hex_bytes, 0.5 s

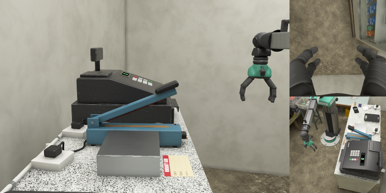R 497 234 1126, 0 100 0, -97 0 23, 101, tips 18 -59 146, 18 58 147, -18 58 147, -18 -58 147. Camera 333, 0 20 98, 100 -1 0

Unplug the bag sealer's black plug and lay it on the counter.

DE399A80580080080074E8008977FC80072C7FB80072C7FB8008D47FB
